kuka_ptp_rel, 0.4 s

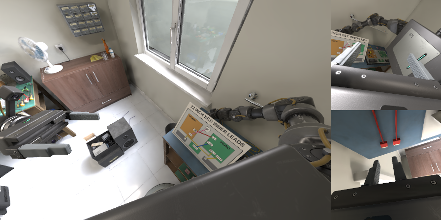R joints 55 62 -108 77 1 -7 -90, 557 -514 87, 64 11 -76, -18 98 0, 29. L joints 40 52 -16 140 -43 38 -66, 310 128 585, -26 -96 -7, -90 21 38, 110. Torso joints 906. Base. Head -17 50. Camera 124 -23 817, 61 -19 -77, -30 -96 0

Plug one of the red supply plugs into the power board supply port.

R: PTP_REL {A1 -2.00, A2 -1.83, A3 0.12, A4 -3.34, A5 1.66, A6 1.31, A7 0.14}
